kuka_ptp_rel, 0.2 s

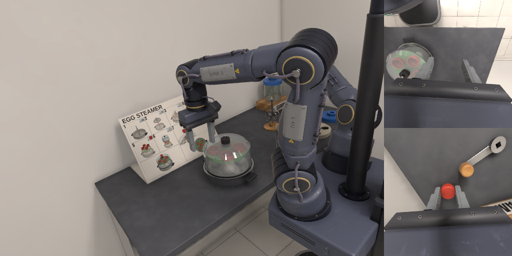R joints 23 56 -47 49 26 70 -34, 494 -608 25, 0 0 -100, 34 94 0, 30. L joints 38 -14 27 107 -13 81 -19, 302 319 271, 0 0 -100, 15 99 0, 61. Torso joints 517. Camera -281 753 688, 74 -51 -44, -62 -77 -15

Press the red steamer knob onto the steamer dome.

R: PTP_REL {A1 -0.40, A2 -0.44, A3 -0.63, A4 0.04, A5 0.23, A6 0.61, A7 -0.11}
R: GRIP(0.0)
